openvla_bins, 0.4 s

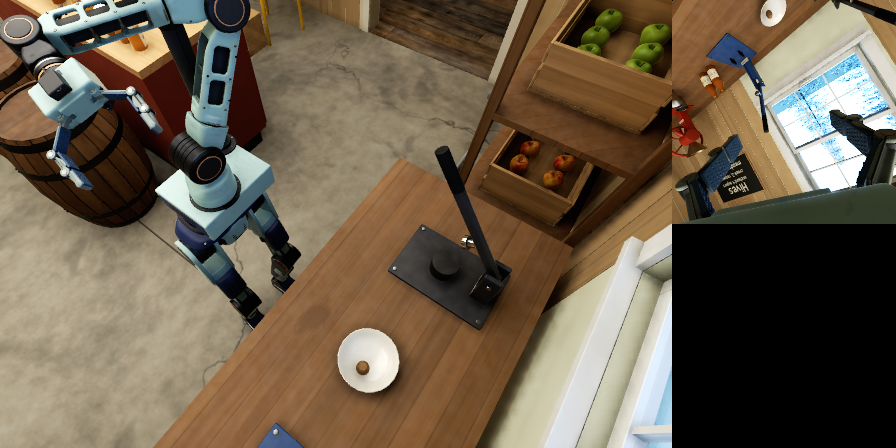R -358 -109 628, 65 75 -13, 76 -65 4, 138. Camera 1047, -3 -51 -86

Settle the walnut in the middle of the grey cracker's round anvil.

133 132 131 125 120 126 255
